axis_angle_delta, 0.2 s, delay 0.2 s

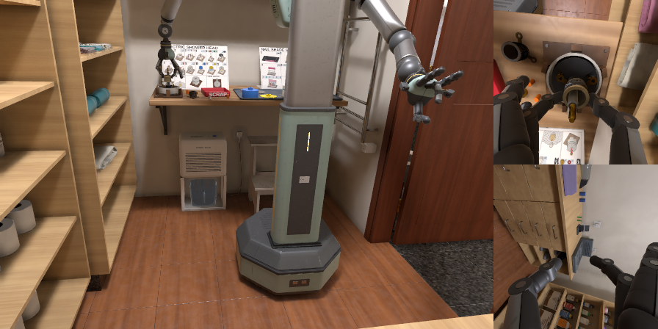R -694 -149 1046, -92 25 -30, -32 -6 95, 44, tips 0 -31 145, 23 102 129, 0 30 147, -23 102 129. L 481 636 974, -1 0 -100, -3 100 0, 32, tips 0 26 145, 23 -77 145, 0 -24 146, -23 -79 145. Base. Camera -1508 470 1220, 92 -14 -37, -14 -99 4

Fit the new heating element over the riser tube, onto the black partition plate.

right position: 0.0 0.0 0.0; rotation: 0.97 0.24 0.07 0.1; gripper: 4.4; thumb: 0.0 -0.1 0.0; index: 0.0 0.0 0.0; middle: 0.0 0.0 -0.1; ring: 0.0 -0.1 0.1
left position: 0.1 -0.2 0.1; gripper: 1.7; thumb: 0.0 -1.2 -0.4; index: 0.0 0.0 0.0; middle: 0.0 1.9 -0.6; ring: 0.0 0.0 0.0
base: 0.0 0.0 0.0
